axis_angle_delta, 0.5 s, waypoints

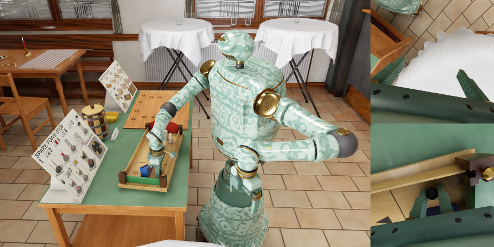R 484 -34 40, 1 0 -100, 60 80 1, 23. L 336 422 199, 0 0 -100, 0 100 0, 110. Base. Camera 843 975 942, -39 -77 -51, -89 46 -2

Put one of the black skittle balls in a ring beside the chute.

right position: 0.0 0.0 0.0; gripper: 4.2
left position: 0.0 0.0 0.0
base: 0.0 0.0 0.0
